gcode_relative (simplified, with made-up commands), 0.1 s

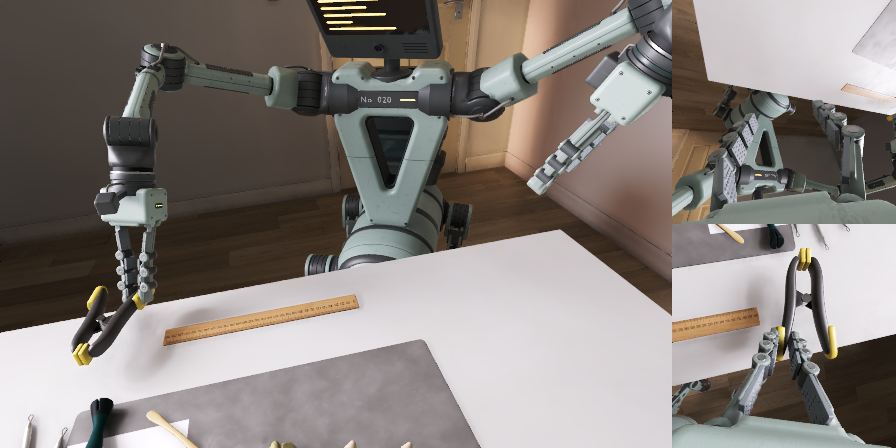R 712 -286 63, 42 4 -91, 10 -100 0, 15. L 507 311 217, -23 -41 -88, 86 -50 1, 82. Camera 1100 192 476, -81 -28 -52, -29 95 -7

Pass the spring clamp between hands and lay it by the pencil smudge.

T1 G91 G1 X-0.1 Y-0.1 Z3.4 A0.0 B0.0 C0.0 S7.1
